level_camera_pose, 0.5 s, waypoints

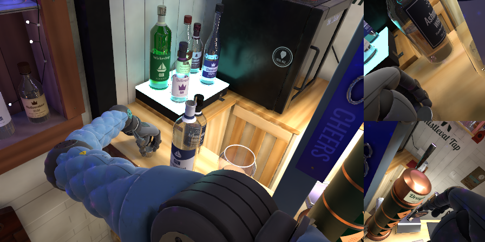R 385 159 204, 0 100 0, 67 0 75, 96, tips 17 -13 122, 29 106 124, 6 107 125, -18 107 121. L -58 669 673, 0 100 0, -67 0 -74, 26, tips 16 -23 124, 25 -65 125, 6 -67 125, -14 -61 121. Camera 1765, 6 62 79, 100 -9 0
R596540301500600500567500575096t500500500i500500500m500500500r500500500 L485667418500600500433500426026t500500500i500500500m500500500r500500500

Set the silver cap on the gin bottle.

L485664418500600500437500422008t504465488i498520493m500512495r500502500
